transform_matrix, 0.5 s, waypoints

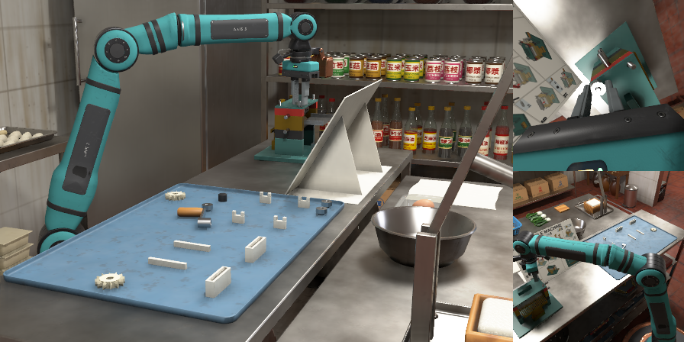R 607 486 189, 0 0 -100, -96 29 0, 26. Base. Camera 1422 -1436 495, -43 87 -25, 89 45 0
matrix: -0.287 -0.958 0.005 0.607 -0.958 0.287 0.002 0.486 -0.003 -0.004 -1.000 0.189; gripper: 0.026
base: 0.000 0.000 0.000

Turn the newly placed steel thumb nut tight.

matrix: -1.000 -0.006 0.002 0.606 -0.006 1.000 0.006 0.484 -0.002 0.006 -1.000 0.191; gripper: 0.000
